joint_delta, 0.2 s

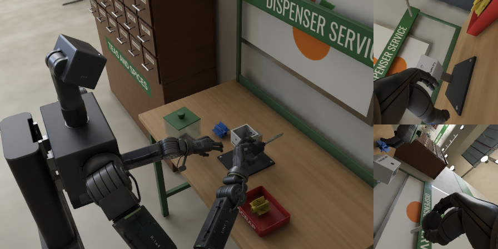R joints 18 49 -31 115 16 5 -33, 561 -150 1048, 99 14 0, -13 90 41, 33, tips 13 16 104, 20 61 105, 5 62 105, -9 36 47, -18 35 43. L joints -2 4 -21 110 -26 -39 2, 534 108 834, 61 24 -76, -77 41 -49, 50, tips 13 -8 104, 20 -70 105, 5 -71 105, -8 -34 55, -18 -33 49. Torso joints 720. Base. Camera 1 -973 1945, 29 73 -62, 91 -42 -7

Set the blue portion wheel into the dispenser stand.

R501500500500500499500485t502530490i498484496m500484494r500499500l500500500 L565504509476470364561499t500500500i500500499m500500500r500500500l500500500 B500500500
